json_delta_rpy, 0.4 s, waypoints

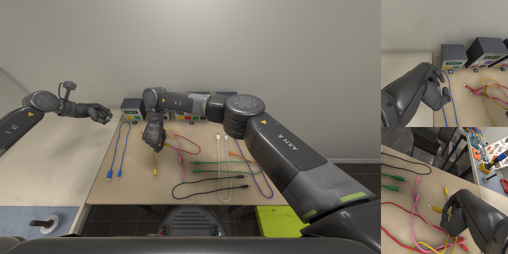R 392 126 856, 11 -12 -99, -93 33 -14, 0, tips 16 38 106, 19 52 108, 7 45 63, -10 43 56, -22 42 51. L 488 363 911, -16 -66 -74, -93 -16 34, 5, tips 17 -33 106, 18 -61 107, 6 -43 74, -10 -40 66, -22 -39 59. Base. Head 0 50. Camera 87 4 1383, 61 0 -79, 0 -100 0

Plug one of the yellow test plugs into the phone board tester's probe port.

{"right": {"position": {"x": 15.8, "y": -15.7, "z": 7.5}, "rotation": {"roll": -0.2, "pitch": -5.1, "yaw": 27.3}, "thumb": {"thumb_x": 4.0, "thumb_y": 13.0, "thumb_z": -7.0}, "index": {"index_x": 3.0, "index_y": -12.0, "index_z": -8.0}, "middle": {"middle_x": 0.0, "middle_y": 0.0, "middle_z": -0.1}, "ring": {"ring_x": -0.1, "ring_y": 0.2, "ring_z": -0.2}, "little": {"little_x": 0.4, "little_y": 0.0, "little_z": -0.1}}, "left": {"position": {"x": -0.1, "y": -0.1, "z": 0.0}, "rotation": {"roll": 0.1, "pitch": 0.0, "yaw": 0.0}, "thumb": {"thumb_x": 0.0, "thumb_y": -0.1, "thumb_z": 0.0}, "index": {"index_x": -0.1, "index_y": -0.1, "index_z": 0.0}, "middle": {"middle_x": -0.8, "middle_y": -0.1, "middle_z": -0.1}, "ring": {"ring_x": -0.1, "ring_y": 0.1, "ring_z": 0.1}, "little": {"little_x": 0.4, "little_y": 0.0, "little_z": 0.3}}}
